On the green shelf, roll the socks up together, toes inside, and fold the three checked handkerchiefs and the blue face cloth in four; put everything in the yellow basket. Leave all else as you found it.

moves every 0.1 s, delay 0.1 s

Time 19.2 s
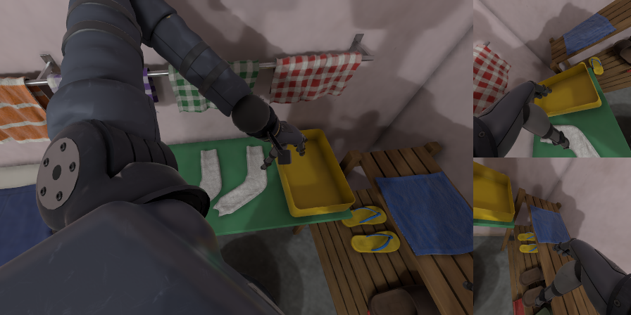C555 R609619247500600500556500583096t515488623i521606624m504606625r487607622l472604602e581614159 L534619334500600500410500457096t515512623i521394624m504394625r487393622l472396602e452530357 E550555

B500500554
R499499501 B500500560
B500500566
B500500571
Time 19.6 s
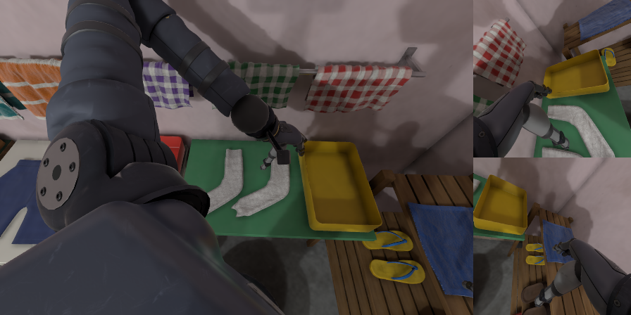C555 R609619248500600500556500583096t515488623i521606624m504606625r487607622l472604602e581614159 L534619334500600500410500457096t515512623i521394624m504394625r487393622l472396602e453530357 E550555

R500500500 L499500501 B500500574
B500500577
B500500579
B500500579
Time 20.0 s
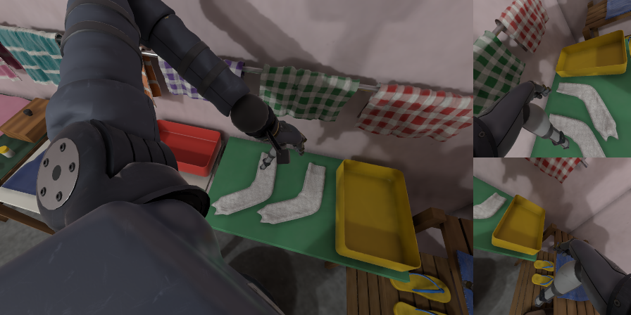C555 R609619248500600500556500583096t515488623i521606624m504606625r487607622l472604602e580614158 L533619335500600500410500457096t515512623i521394624m504394625r487393622l472396602e453530357 E550555

R500500500 B500500578
B500500576
B500500573
B500500569
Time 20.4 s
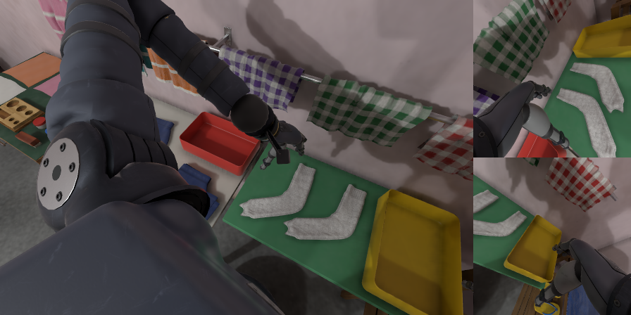C555 R609619248500600500556500583096t515488623i521606624m504606625r487607622l472604602e581614158 L534619335500600500410500457096t515512623i521394624m504394625r487393622l472396602e453530357 E550555

B500500564
B500500557
R500500499 L501499499 B500500550
B500500542
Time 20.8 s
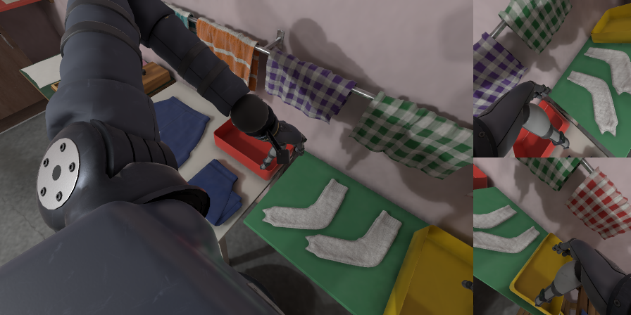C555 R609619248500600500556500583096t515488623i521606624m504606625r487607622l472604602e581614159 L534619335500600500410500457096t515512623i521394624m504394625r487393622l472396602e452530357 E550555

B500500533
B500500524
R500500499 B500500515
R501500498 L501500499 B499500506
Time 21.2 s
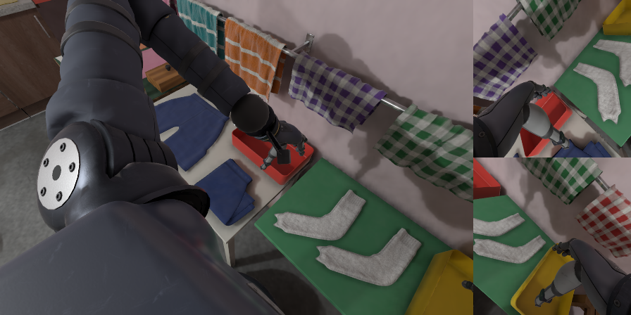C555 R609619247500600500556500583096t515488623i521606624m504606625r487607622l472604602e582614160 L534619334500600500410500457096t515512623i521394624m504394625r487393622l472396602e450530356 E550555

B490500501
R500500499 B476500499
B464500500
B461500500
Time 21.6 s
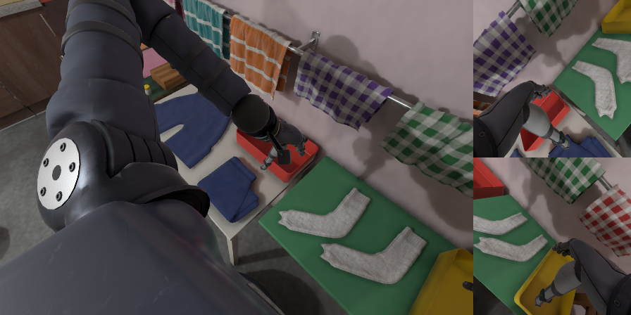C555 R608620247499600500556501583096t515488623i521606624m504606625r487607622l472604602e582613160 L533620334499600500410499457096t515512623i521394624m504394625r487393622l472396602e449530356 E550555

B469500500
B485500500
hold
hold
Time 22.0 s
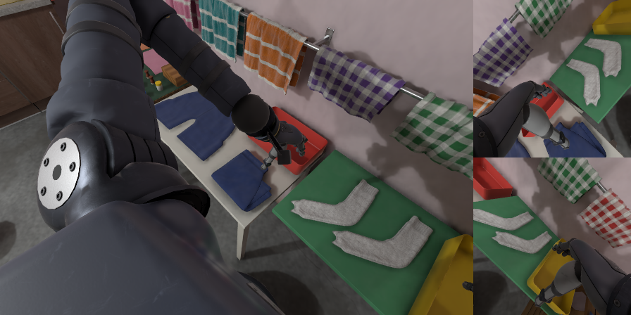C555 R610619248501600501556499583096t515488623i521606624m504606625r487607622l472604602e584614162 L535619335501600501410501457096t515512623i521394624m504394625r487393622l472396602e452530358 E550555

hold
hold
hold
hold
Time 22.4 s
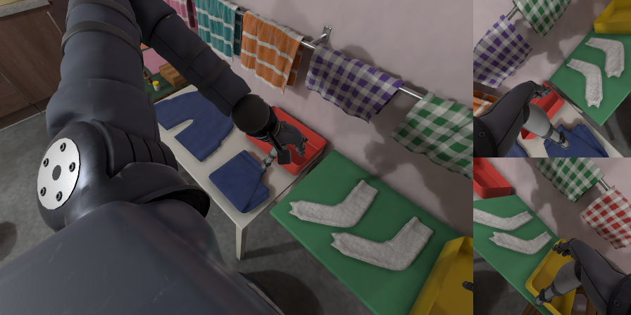C555 R609619247500600500556500583096t515488623i521606624m504606625r487607622l472604602e582614161 L534619334500600500410500457096t515512623i521394624m504394625r487393622l472396602e450530356 E550555

hold
hold
hold
hold
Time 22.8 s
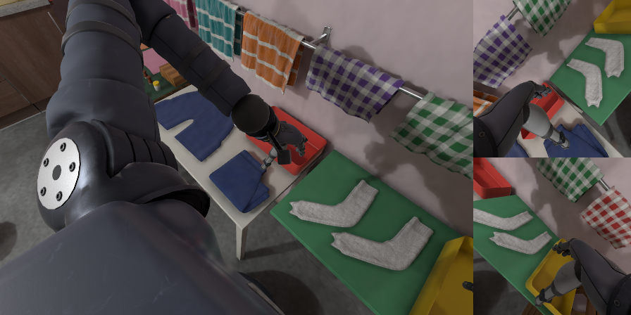C555 R609620247500600500556500583096t515488623i521606624m504606625r487607622l472604602e582614160 L534619334500600500410500457096t515512623i521394624m504394625r487393622l472396602e449530356 E550555

Le496509500
Le489515501
Le490518500
Le490517500
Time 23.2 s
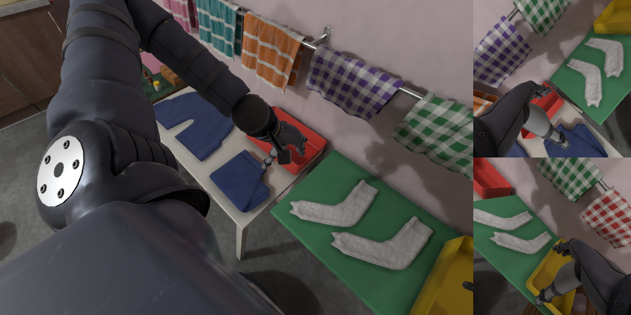C555 R609619247500600500556500583096t515488623i521606624m504606625r487607622l472604602e582614161 L534619334500600500410500457096t515512623i521394624m504394625r487393622l472396602e448533356 E550555

Le492512500
hold
hold
hold
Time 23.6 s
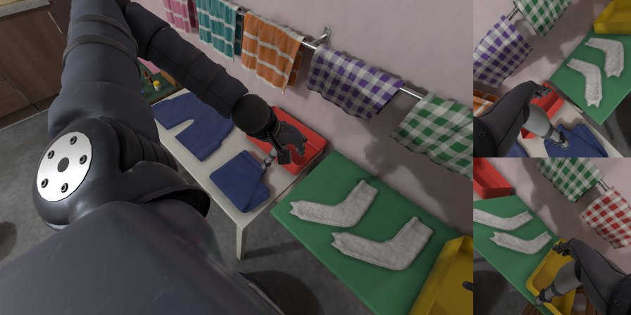C555 R609619247500600500556500583096t515488623i521606624m504606625r487607622l472604602e582614160 L534619334500600500410500457096t515512623i521394624m504394625r487393622l472396602e445538356 E550555

hold
E487498
E461496
E427493
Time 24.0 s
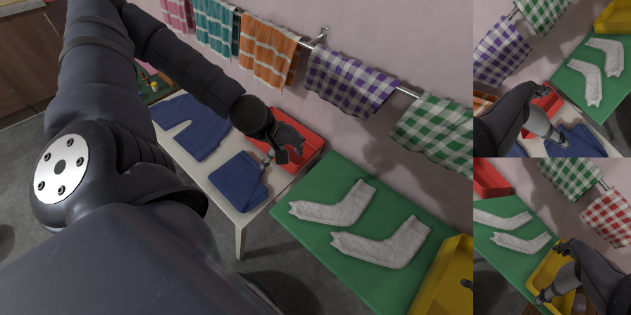C555 R608619250500600500554500584096t515488623i521606624m504606625r487607622l472604602e584614163 L531619335500600500411500454096t515512623i521394624m504394625r487393622l472396602e441538354 E548555

E396490
E376487
E371487
E383488
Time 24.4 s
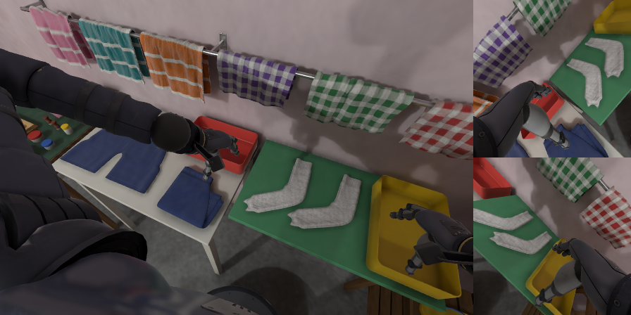C552 R590620293500600500512500599096t515488623i521606624m504606625r487607622l472604602e606615204 L484620336500600500440500420096t515512623i521394624m504394625r487393622l472396602e394539315 E523552

E409491
E445495
hold
hold
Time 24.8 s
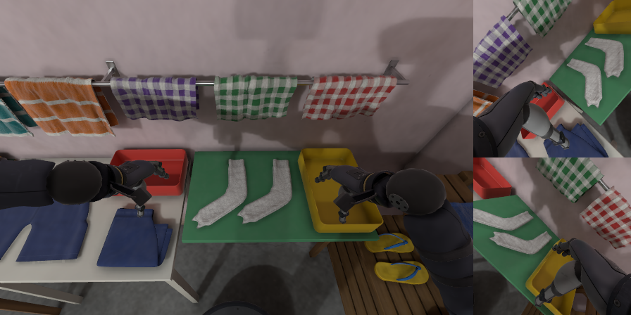C550 R561621320500600500475500597096t515488623i521606624m504606625r487607622l472604602e609615243 L446621321500600500473500404096t515512623i521394624m504394625r487393622l472396602e371540268 E501550

hold
hold
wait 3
L498500501
L492500502501499502500
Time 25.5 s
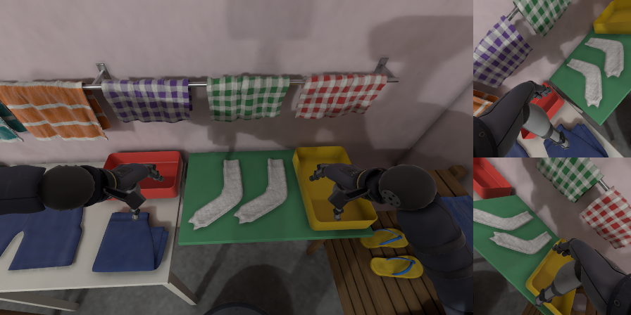C550 R560621321500600500473500596096t515488623i521606624m504606625r487607622l472604602e609615245 L445621320500600500475500403096t515512623i521394624m504394625r487393622l472396602e371540266 E500550

L484499503501497503500
L476499505502496504500
L468499505502494505500
L462500504502493506500
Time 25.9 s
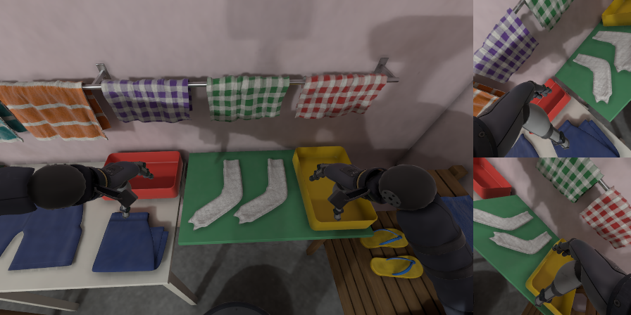C550 R560621321500600500473500596096t515488623i521606624m504606625r487607622l472604602e609615245 L436621322495600502480501402096t515512623i521394624m504394625r487393622l472396602e369541261 E500550

L457501502501493507500
L455503500501492507500e494511468
L455506496500492506500
L458509493499492506500
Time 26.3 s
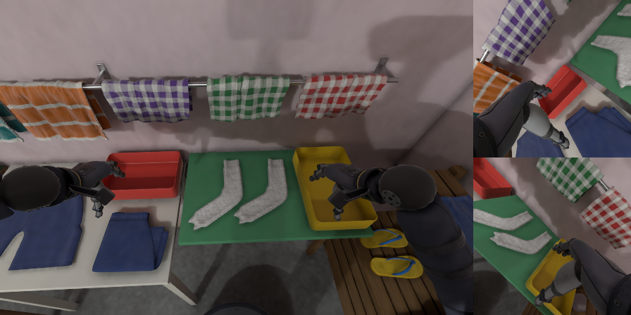C550 R560621321500600500473500596096t515488623i521606624m504606625r487607622l472604602e609615245 L417622322485599503491501400096t515512623i521394624m504394625r487393622l472396602e365546247 E500550

L463515489497492504500e500533466
L472520488496494502500e503540469
L483525488495497500500e507546472
L496529489494499498500e512551479
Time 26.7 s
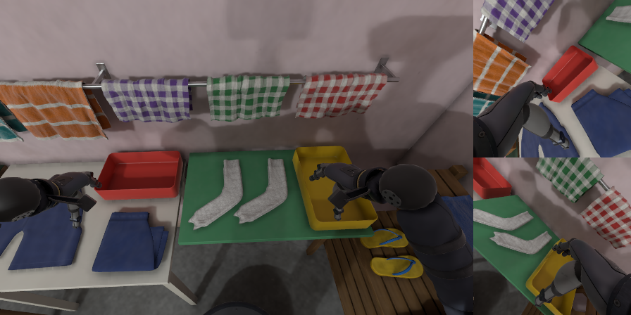C550 R560621321500600500473500596096t515488623i521606624m504606625r487607622l472604602e609615245 L402629317481598496501496400096t515512623i521394624m504394625r487393622l472396602e365561232 E500550

L509532491494502496500e518555487
L523533497494505494500e522557495
L537531502495509493500e527557504
L549527507496513492500e531555511
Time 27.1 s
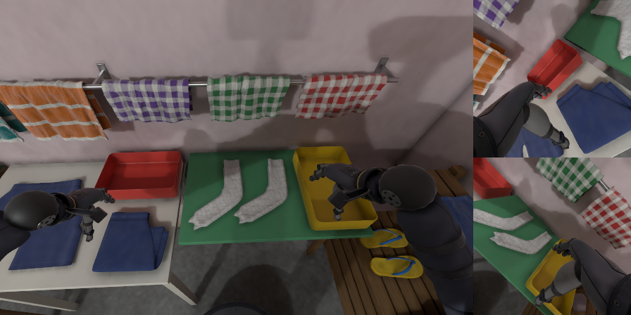C550 R560621321500600500473500596096t515488623i521606624m504606625r487607622l472604602e609615245 L408643314488598487496487401096t515512623i521394624m504394625r487393622l472396602e373584226 E500550

L559521512497515492500e535551519
L566514515499518492500e537545526
L570506516501520493500e538539529
L571500516502521494500e538533532
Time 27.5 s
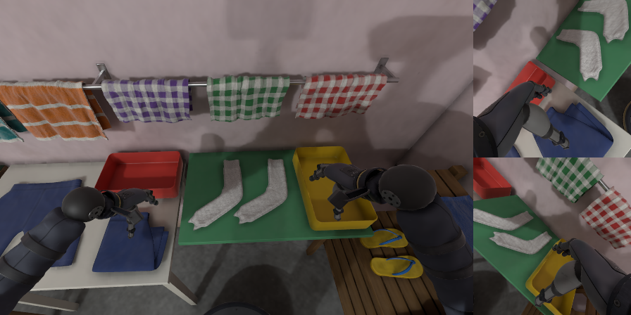C550 R560621321500600500473500596096t515488623i521606624m504606625r487607622l472604602e609615245 L436652320496599486469485406096t515512623i521394624m504394625r487393622l472396602e388607234 E500550

L569494515503521495500e538526534
L565489513504520495500e536519532
L560485511505519496500e533513530
L553484508505517497500e529509528
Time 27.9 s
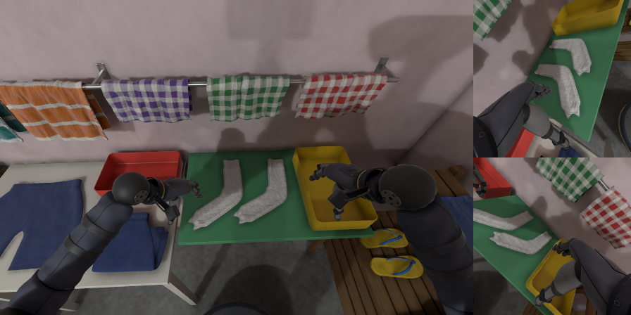C550 R560621321500600500473500596096t515488623i521606624m504606625r487607622l472604602e609615245 L466648327499600492440493420096t515512623i521394624m504394625r487393622l472396602e404619249 E500550

L544485506505515498500e525506524
L535487504504513499500e521503519
L526490502503509499500
L516493501502505499500
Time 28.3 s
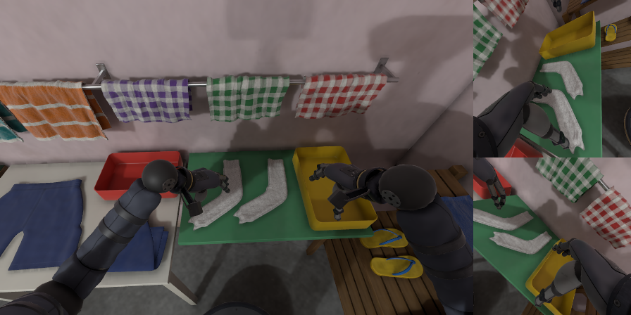C550 R560621321500600500473500596096t515488623i521606624m504606625r487607622l472604602e609615245 L484642330500600498424498435096t515512623i521394624m504394625r487393622l472396602e416622260 E500550

L507497500501503500500
L502499500501501500500
hold
hold
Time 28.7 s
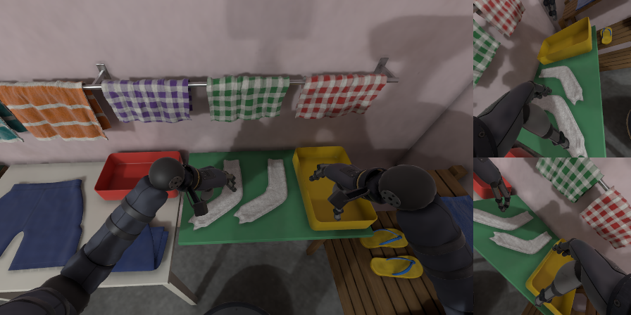C550 R560621321500600500473500596096t515488623i521606624m504606625r487607622l472604602e609615245 L488641330500600500421500438096t515512623i521394624m504394625r487393622l472396602e418622263 E500550

R498504507500501500500t500501500r500499500l500499500 L502502500t500499500r500501500l500501500
R497508515500502500500t500507502i500497501m500498500r500496500l500497502 L506505501500501500500t500494502i500503501m500502500r500504500l500503502
R495513523500503500500t500503501m500497500r500497500l500498501 L510508502t500497501m500503500r500503500l500502501
R493517529500503500500t500511502i500496501r500495500l500497502 L512510503500502500500t500489502i500504501r500505500l500503502
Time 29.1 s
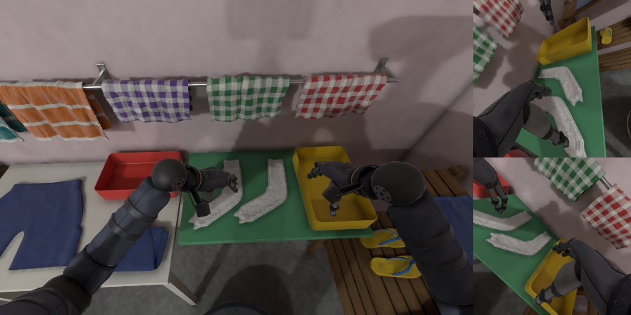C550 R559624326500600500475500597096t515491624i521604625m504605625r488604622l472603603e607616247 L489642331500600500421500439096t515509624i521396625m504395625r488396622l472397603e419623263 E500550

R493518532500503500500t500519502i500492502m500495500 L513512503500502500500t500481503i500508502m500504501
R493518532501504500500t500503500i500495500m500495500r500495500l500497501 L513511503500502500500t500497500i500505500m500505500r500505500l500503501
R493518532501504500500m500495500l500498501 L513511502500502499500l500502501
R493518532500504500500t500496499i500501499m500499500r500495500l500497502 L513511502500502499500t500505498i500501499m500504500r500505500l500502501
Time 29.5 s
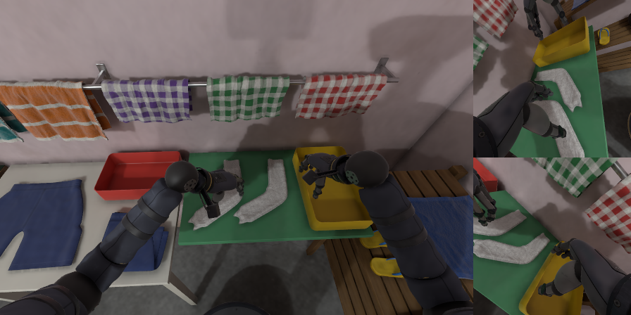C550 R555632340500600500480500598081t515502626i521597626m504600625r488599622l472598605e601619255 L495647332500600500419500441081t515498626i521404626m504400626r488401622l472402605e423623264 E500550

R493518531500504500500t500514500i500494501m500496500 L513511502500502500500i500502500m500505500l500499500
R492518531501504500500t500502499i500495500m500495500r500495500 L514511502500502500500t500495501i500503501m500502500r500505500l500504502
R493518532501504500500t500500499m500495500l500498501 L514511502500502500500t500482501i500511501m500505500
R493517532501504500500t500497499i500499499m500495500r500495500l500497501 L513510502500502500500t500497500i500503500m500505500r500505500l500504502
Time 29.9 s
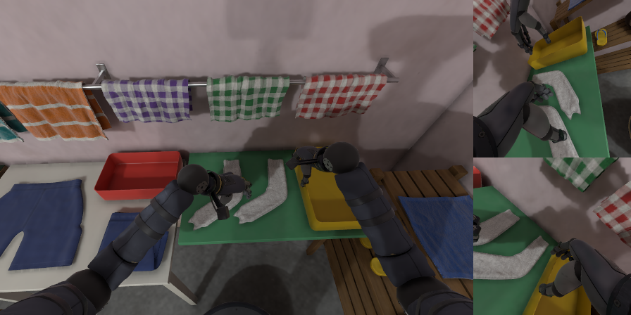C550 R552640354500600499486501599073t515506625i521592626m504595625r488594622l472594607e593620264 L501653333500600500417500444079t515499625i521406626m504404625r488406622l472404607e427624265 E500550

R493518531501504500500i500497500m500495500 L513510502500502500500l500504502
R493518530501504500500t500509500i500496500m500498500r500496500l500496501 L513511502500502500500t500504499i500500499m500505500r500505500l500504502
R493518529501504500500t501521499i500490500m500495500r500496500l500497501 L512511502500502500500t500500499m500505500l500504501
R493518527500504500500t500504500i500496500m500495500r500495500l500495501 L511510502500502499500i500503500m500505500r500505500l500505501e504499505
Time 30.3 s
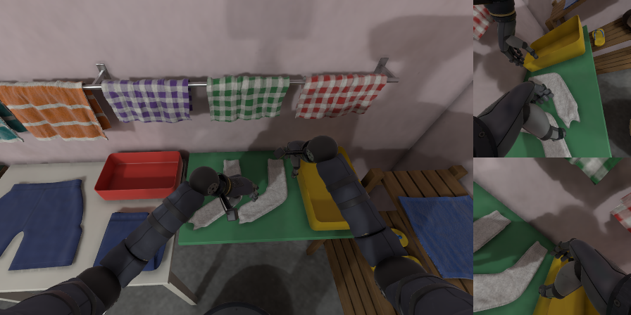C550 R549648368500600500492500600066t515508624i521589626m504590625r488589622l472590609e585620272 L507657334500600499416499446070t515495625i521410626m504411625r488411622l472409609e431625267 E500550

R493518522500503500500i500497500m500495500 L509510501t500497500i500504500m500505500l500503500e500498506
R492518519501503499500t499498500i500499500m500499500r500495500l500495500 L507510501501500500500t500496500i500504500m500505500r500505500l500500499e500498505
R492519516501503500500t500509499i500495500m500499500 L507509500t500495500i500504500m500505500r500504500l499498499e502499502
R493519515501503500500t500504500m500495500r500495500l500496500 L506509499500500500500i500504500m500505500r500505500l499501498
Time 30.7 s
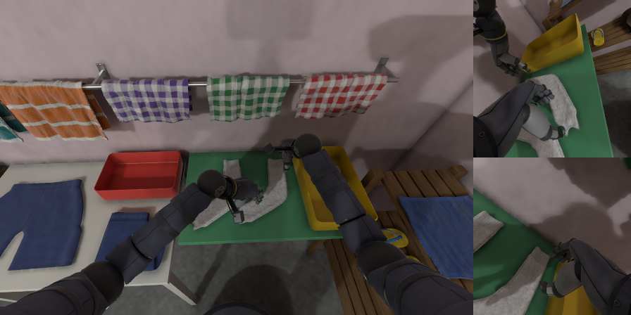C550 R545656378500600500497500600057t515513624i521583626m504586625r488583622l472584609e577618279 L511662334500600500415500448061t515491625i521415626m504417626r488417622l474417611e433624269 E500550

R494519514500503500500i500496500r500496500l500497500e490495512 L506508500t500496500i500504500m500504500r500504500l499502498
R493518514500503500500t500498501i500496500m500495500r500496500l500496500e494492514 L506509500t500496500i500505500m500504500r500504500l499504498
R495515512501503500500m500495500e495493511 L505507500t500496500i500505500
R496510508501502500500t500505500m500499500l500499500 L504505500t500499500i500501500m500501500l500501500
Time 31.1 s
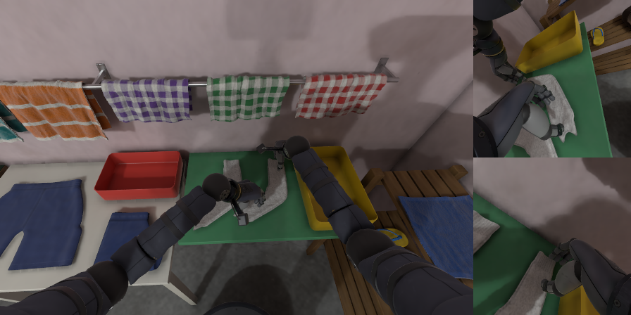C550 R542665384500600500501500600048t515516625i521578626m504580625r488578622l472580609e573616284 L514666334500600500415500448051t515487624i521420626m504422626r488422622l472420609e435624269 E500550

R498504504t500501500m500497500 Lt500491499i500504499m500503499
R499501501 Lt500498500i500502500m500501500
Lt500495500i500504500m500502500
Lt500502500i500500501m500499500
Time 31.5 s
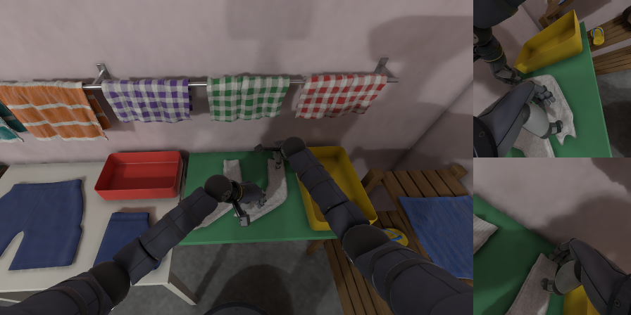C550 R542667386500600500503500600044t515518625i521577626m504577625r488578622l472579609e571615287 L515667334500600500415500448043t515482624i521424625m504424625r488422622l473421609e436624269 E500550

Li500499500
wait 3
L500501500
R500502500 L500503500
R500505500 L500504500
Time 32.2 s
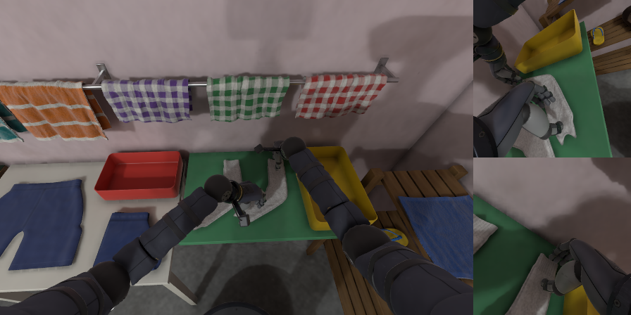C550 R542667386500600500503500600044t515518625i521577626m504577625r488578622l472579609e571615286 L514667335500600500415500448045t515483624i521423625m504423625r488422622l473421609e436624269 E500550

R500506500 L500505500
R500505500 L500506500
R500505500 L500506500
R500505500 L500505499
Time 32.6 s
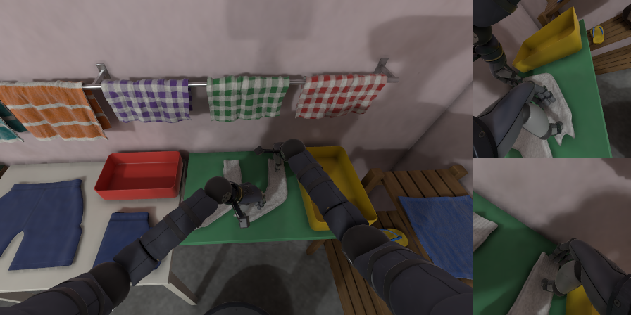C550 R542669386500600500503500600044t515518625i521577626m504577625r488578622l472579609e570615286 L514669335500600500415500448045t515483624i521423625m504423625r488422622l473421609e436625269 E500550

R500505500 L500505499
R500506499 L500505500
R500506500 L500505501
R500505500 L500505500
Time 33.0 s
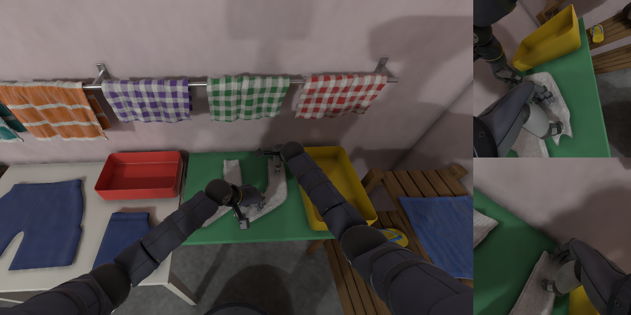C550 R542672386500600500503500600044t515518625i521577626m504577625r488578622l472579609e570615286 L514672334500600500415500448045t515483624i521423625m504423625r488422622l473421609e436625268 E500550

R500505500 L500505500
R500506499 L500506500
R500500500 L500500500
R500500500t500499500
